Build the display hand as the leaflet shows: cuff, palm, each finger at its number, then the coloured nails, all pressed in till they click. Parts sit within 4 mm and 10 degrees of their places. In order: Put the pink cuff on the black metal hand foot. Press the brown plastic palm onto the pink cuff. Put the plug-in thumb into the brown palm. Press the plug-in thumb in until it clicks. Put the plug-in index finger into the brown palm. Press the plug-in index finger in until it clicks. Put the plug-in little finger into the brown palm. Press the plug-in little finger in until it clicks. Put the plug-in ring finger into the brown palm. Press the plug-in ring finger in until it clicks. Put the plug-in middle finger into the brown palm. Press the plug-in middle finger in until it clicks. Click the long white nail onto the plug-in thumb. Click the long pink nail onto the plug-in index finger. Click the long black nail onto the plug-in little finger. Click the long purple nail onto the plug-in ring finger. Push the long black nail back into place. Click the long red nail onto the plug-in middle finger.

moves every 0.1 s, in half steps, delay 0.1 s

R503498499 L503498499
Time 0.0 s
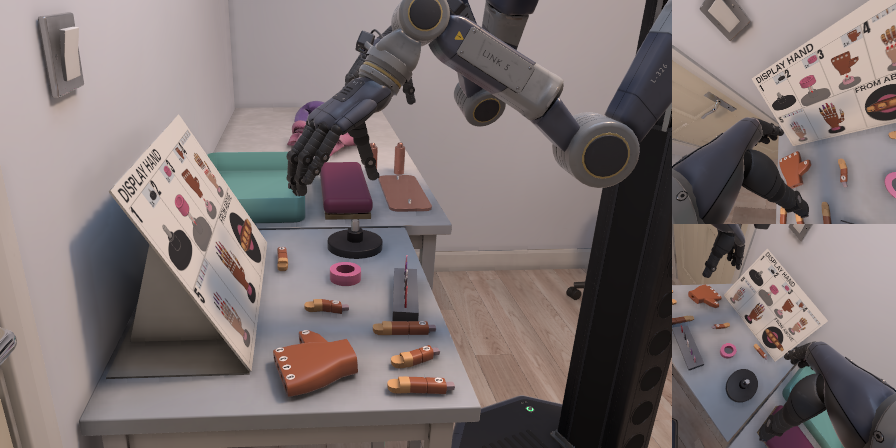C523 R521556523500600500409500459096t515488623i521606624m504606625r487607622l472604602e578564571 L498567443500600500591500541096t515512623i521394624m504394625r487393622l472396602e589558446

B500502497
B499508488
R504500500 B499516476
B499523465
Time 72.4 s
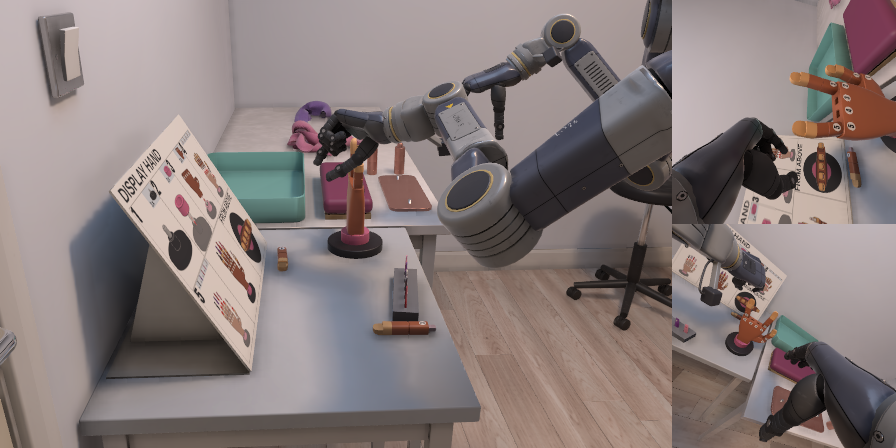C523 R566572538481598501402480508096t515488623i521606624m504606625r487607622l472604602e651584521 L493581494433574489552536422017t515476624i515431625m506456574r490460566l479461559e543566402

L473520488525480479500e503504499
L473522488525480479500
L473524488525482479500
L474526488525482477500
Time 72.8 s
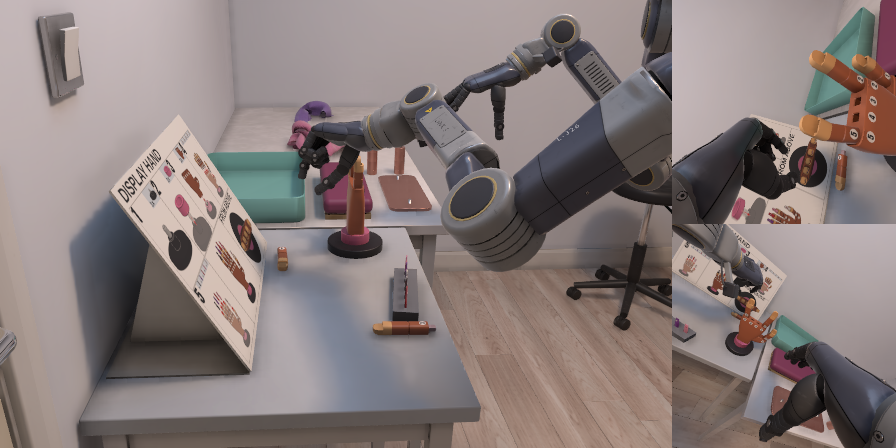C523 R566572538481598501402480508096t515488623i521606624m504606625r487607622l472604602e651584521 L488585493446584494567538436017t515476624i515431625m506456574r490460566l479461559e544567402

L475526486525482479500
L477528487525482479500
L476528489525482479500
L478530490523482479500
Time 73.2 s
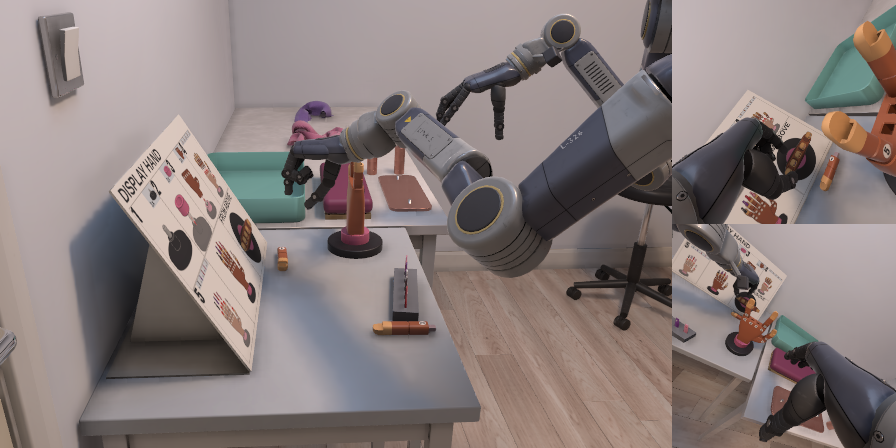C523 R566572538481598501402480508096t515488623i521606624m504606625r487607622l472604602e651584521 L482593491463593506582535456017t515476624i515431625m506456574r490460566l479461559e546570402

L481530489523480479500
L485532490525480477500
L485532490525482477500
L486534491525482479500
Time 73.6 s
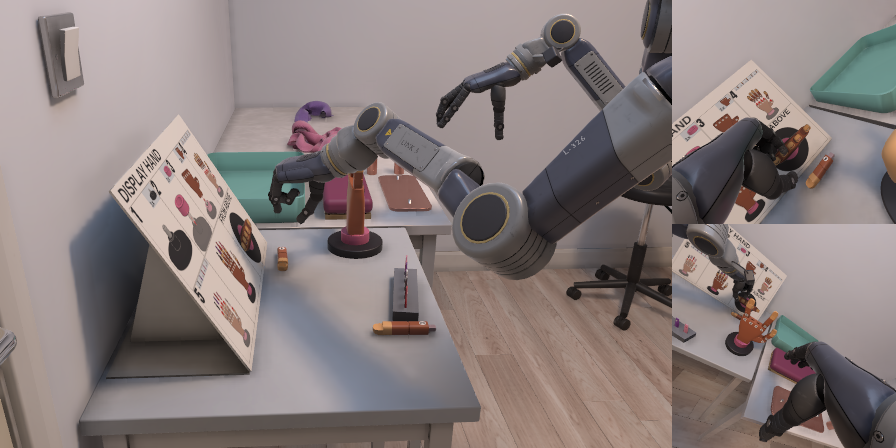C523 R566572538481598501402480508096t515488623i521606624m504606625r487607622l472604602e651584521 L478600490478596519593526474017t515476624i515431625m506456574r490460566l479461559e548571402

L488536491525482479500
L490536492525482479500
L490534492523480479500
L494536493523482479500e502502501
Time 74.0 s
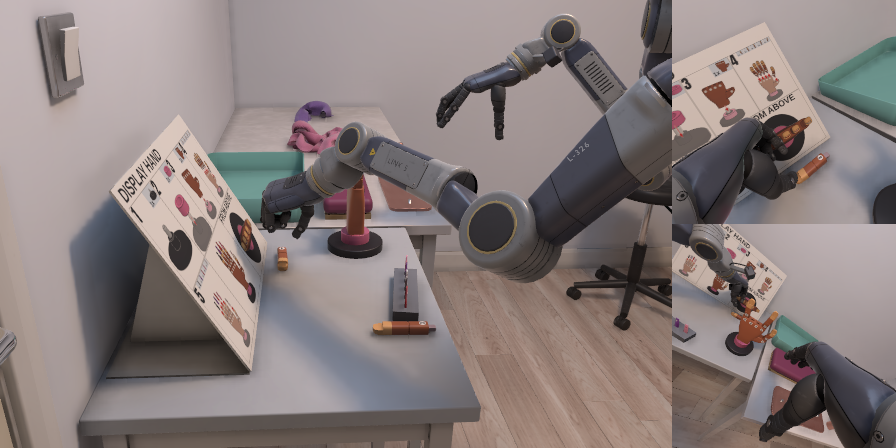C523 R566572538481598501402480508096t515488623i521606624m504606625r487607622l472604602e651584521 L476608489490594534599513492017t515476624i515431625m506456574r490460566l479461559e550573403

L496534494522484482500
L498524493516488487500
L501512496510492491500
L501504496
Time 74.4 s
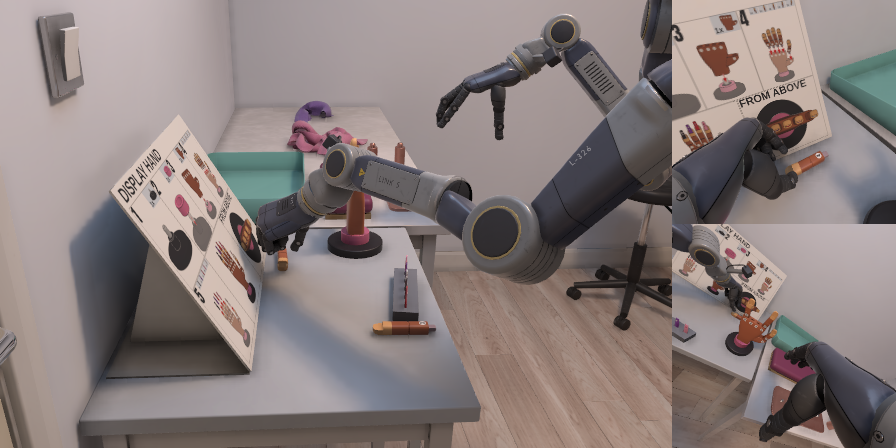C523 R566572538481598501402480508096t515488623i521606624m504606625r487607622l472604602e651584521 L475615489498589546600501503017t515476624i515431625m506456574r490460566l479461559e551574403

L501500498
hold
hold
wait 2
L503506499
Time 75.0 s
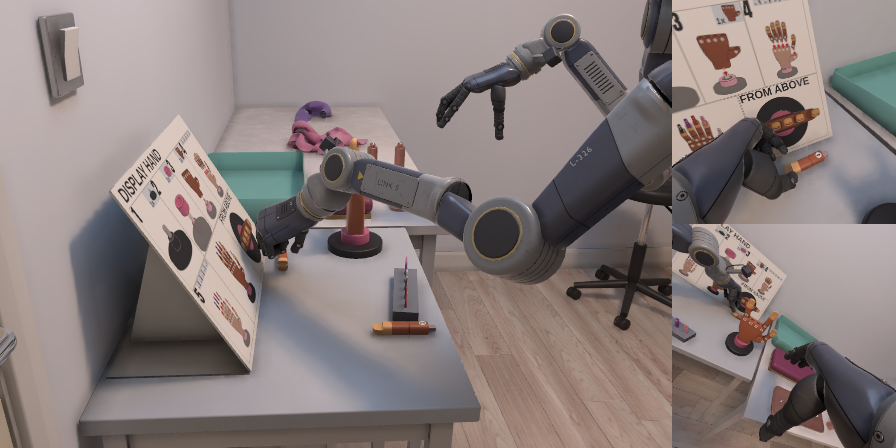C523 R566572538481598501402480508096t515488623i521606624m504606625r487607622l472604602e651584521 L475615489498588547600500504017t515476624i515431625m506456574r490460566l479461559e551574403

L503514499
L503522499
L503524499
L503522499
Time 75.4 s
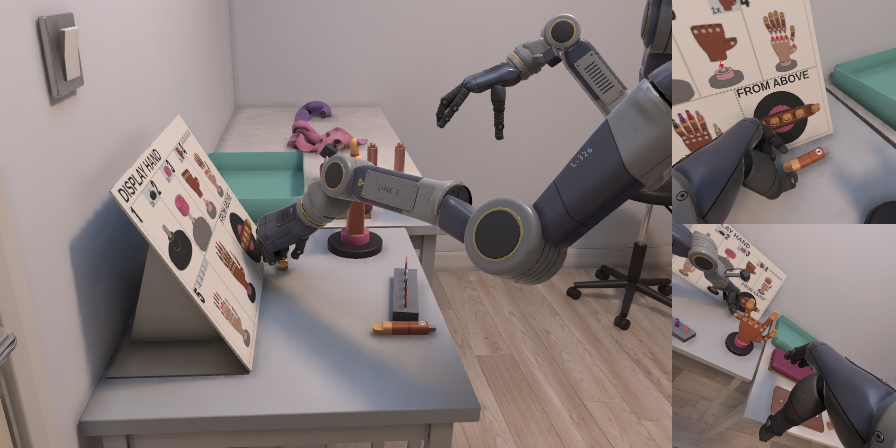C523 R566572538481598501402480508096t515488623i521606624m504606625r487607622l472604602e651584521 L475620489498589546600500504017t515476624i515431625m506456574r490460566l479461559e552574403

L501518498
L501512496
L501508496
L501504498
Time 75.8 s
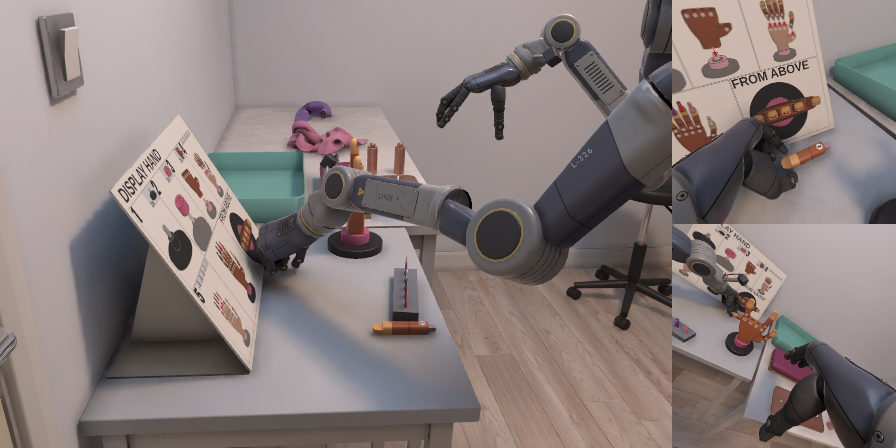C523 R566572538481598501402480508096t515488623i521606624m504606625r487607622l472604602e651584521 L475623489498589547600500504017t515476624i515431625m506456574r490460566l479461559e552574404

hold
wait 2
Lt500495500i500505500
hold
Li500505500
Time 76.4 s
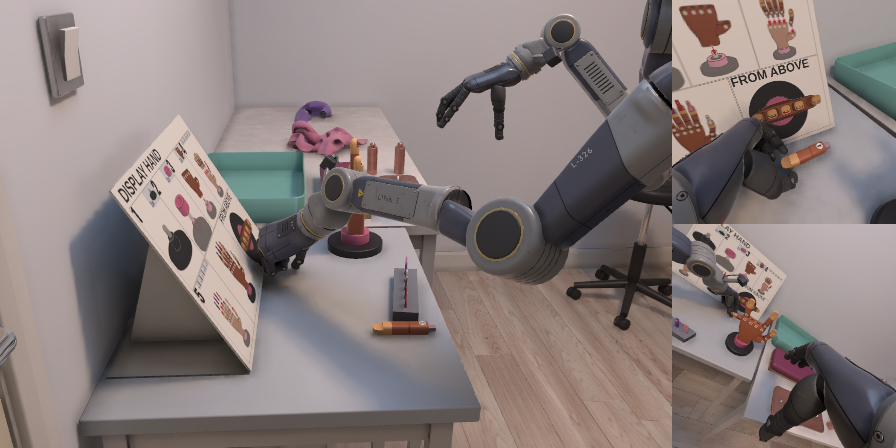C523 R566572538481598501402480508096t515488623i521606624m504606625r487607622l472604602e651584521 L475623489498589547600500504014t515474624i515433625m506456574r490460566l479461559e552574404

Lt500496500i500505500
Lt500496500i500505500
Li500505500
Lt500499499i500502499
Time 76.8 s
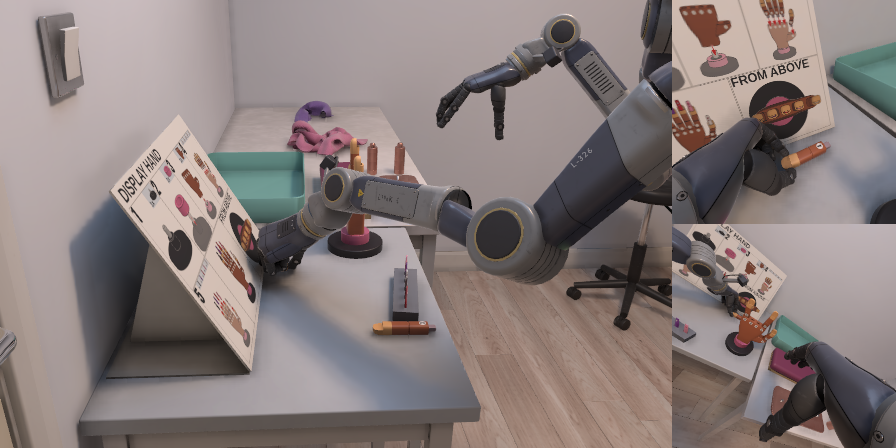C523 R566572538481598501402480508096t515488623i521606624m504606625r487607622l472604602e651584521 L475623489498589547600500504007t515470624i515438626m506456574r490460566l479461559e552574404

Lt500495499i501506498m500500499r500500499l500500499
Lt501491497i502510496m500500497r500500497l500500497
Lt501489497i502510497l501500497
L501496498t501488497i501510497m500500497r500500497
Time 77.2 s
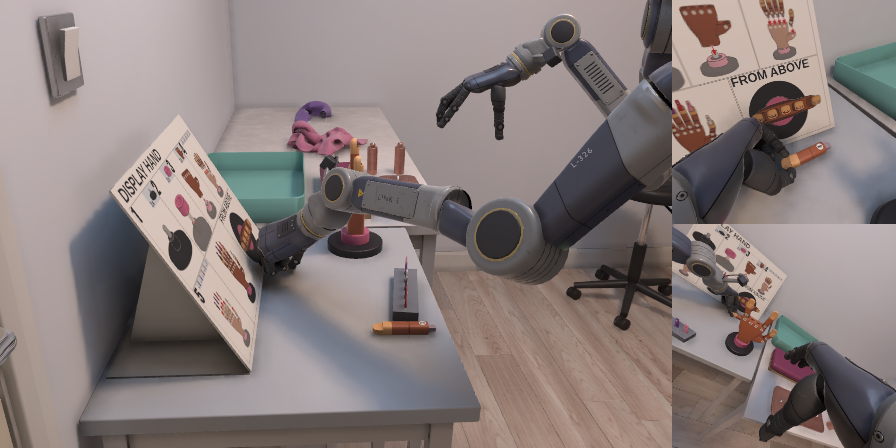C523 R566572538481598501402480508096t515488623i521606624m504606625r487607622l472604602e651584521 L475623489498589547600500504007t515469624i516439625m506456573r490460565l479461558e552574404

L501492498t501489497i501510497m500500497r500500497l501499498
L503480499499502504500m500500497l500500498
L504468500493506506500m500500497r500500497l500500498
L508456501488512510500m500500497r500500497l500500498
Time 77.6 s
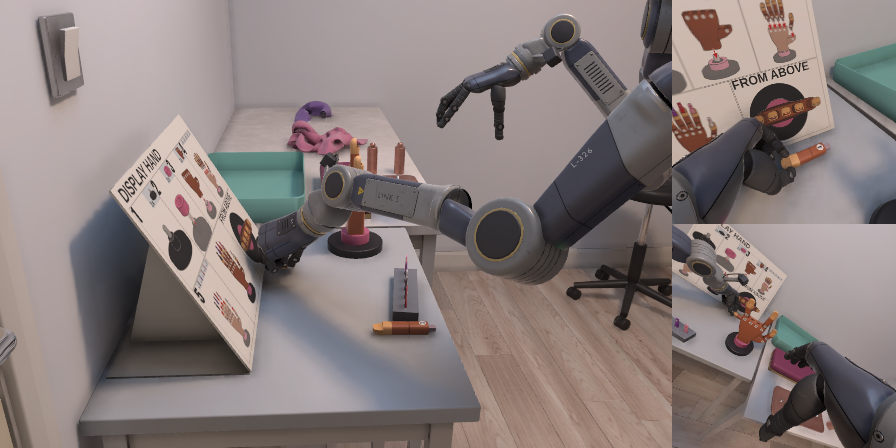C523 R566572538481598501402480508096t515488623i521606624m504606625r487607622l472604602e651584521 L475621489497589545600502503006t515468624i515439625m506456569r490460561l479461555e552574403

L511442504484516515500
L514438507480520518500m500500497r500499497l500499498e485486494
L515438510478522519500e482484497
L519438511478522519500e483484500
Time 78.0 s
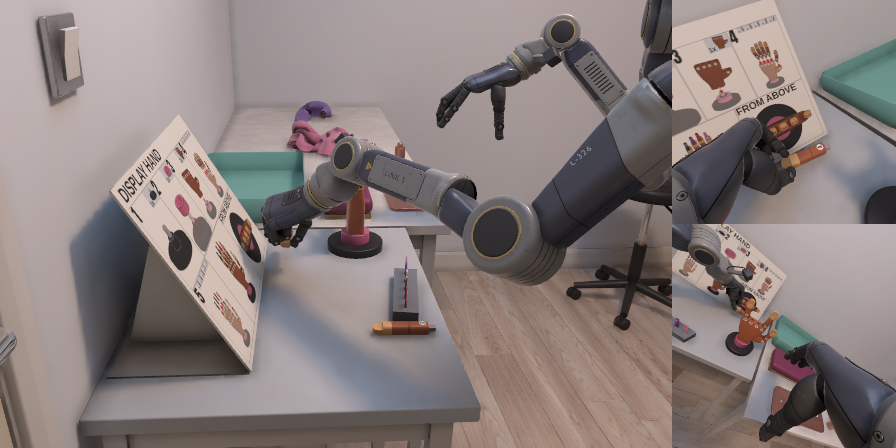C523 R566572538480598501402480508096t515488623i521606624m504606625r487607622l472604602e651584521 L477609490491594534599513489006t515468624i515439625m507456566r490459558l479460552e549572402

L523440513478522519500m500500497r499499499l500499499
L525440514478520519500
L527442512478520519500
L527442514478522519500m500499499r500498499l500499499
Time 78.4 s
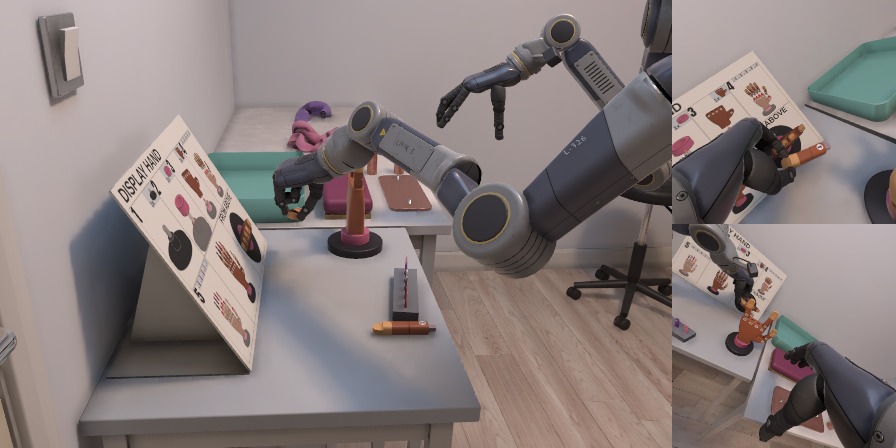C523 R566572538481598501402480508096t515488623i521606624m504606625r487607622l472604602e651584521 L482596492481596520592524470006t515468624i515439625m507456563r490458556l478459551e546569403

L529442515478522519500
L530444516478522519500
L529444515478522519500e479474509
L530444516477520521500e477470511
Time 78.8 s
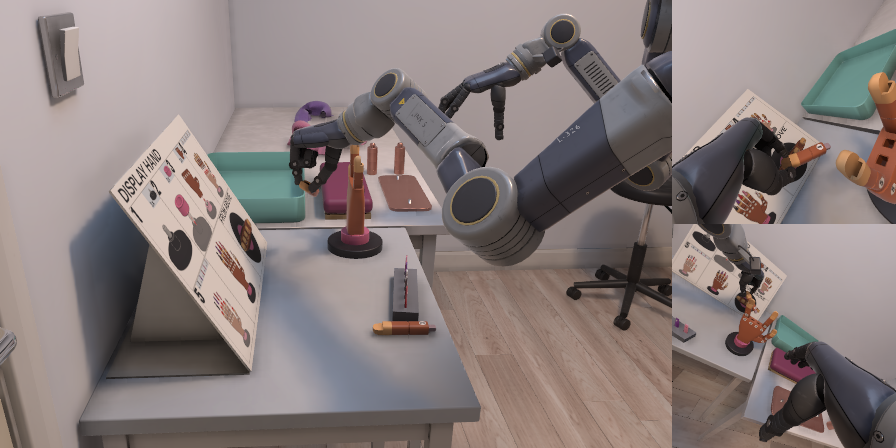C523 R566572538481598501402480508096t515488623i521606624m504606625r487607622l472604602e651584521 L487583495468595508581531451006t515468624i515439625m507455562r490457556l478458550e543565405

L533446514477520521500
L532448516478522519500
L534448517478522519500
L536448518478522519500
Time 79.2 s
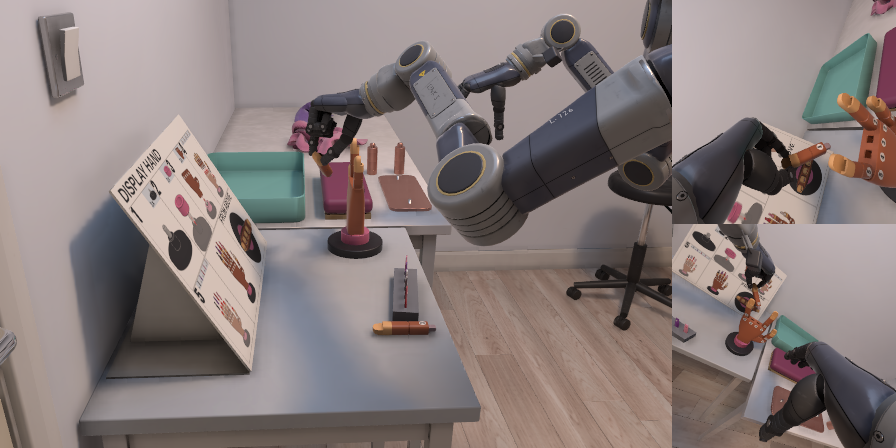C523 R566572538481598501402480508096t515488623i521606624m504606625r487607622l472604602e651584521 L493573498455589499568533435006t515468624i515439625m507455562r490457556l478458550e540560407

L536450518478520519500
L538452518478520519500
L537452520478522519500
L539458521476522519500e487460523
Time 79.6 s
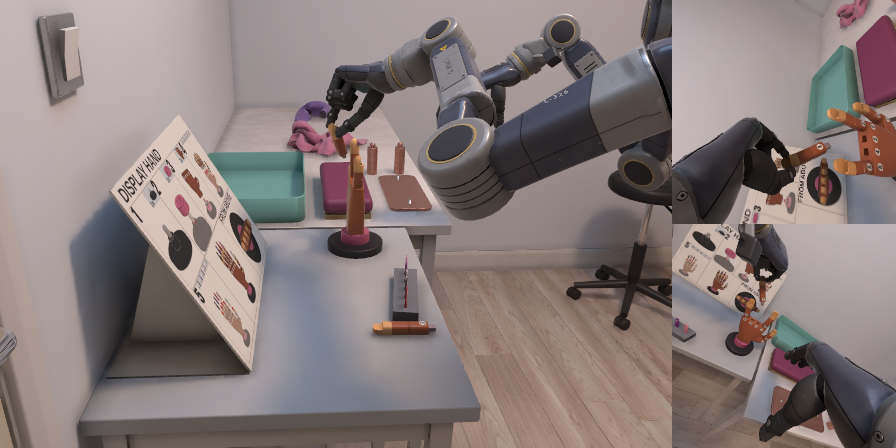C523 R566572538481598501402480508096t515488623i521606624m504606625r487607622l472604602e651584521 L501560503439579492549529418006t515468624i515439625m507455562r490457556l478458550e536552413

L542464524478520519500
L541480526478520519500
L538504525478522519500
L527530519478522519500
